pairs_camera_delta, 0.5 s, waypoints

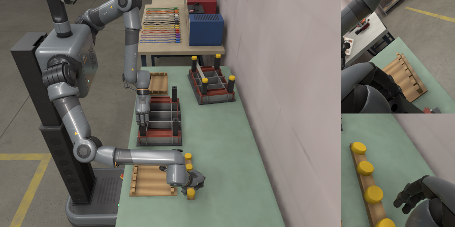R 92 326 1142, 1 77 64, 76 -42 49, 58, tips 17 9 124, 27 84 125, 6 84 124, -13 40 67. L -150 37 1336, 2 77 64, -3 -64 77, 23, tips 18 -26 123, 25 -65 125, 6 -66 124, -14 -59 121. Base. Camera 1044, -1 -76 -64

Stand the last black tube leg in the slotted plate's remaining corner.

R: position x=+0 y=+0 z=+0 grip=-1 thumb thumb_x=+0 thumb_y=+0 thumb_z=+0 index index_x=+0 index_y=+0 index_z=+0 middle middle_x=+0 middle_y=+0 middle_z=+0 ring ring_x=+0 ring_y=+1 ring_z=+0 | L: position x=+0 y=+9 z=+8 rotation rx=-0.1 ry=+0.1 rz=-0.1 grip=-15 thumb thumb_x=+7 thumb_y=-39 thumb_z=-17 index index_x=-2 index_y=+25 index_z=-10 middle middle_x=+0 middle_y=+15 middle_z=-7 ring ring_x=+0 ring_y=+0 ring_z=+0 | base forward=+0 left=+0 turn_left=+0.0
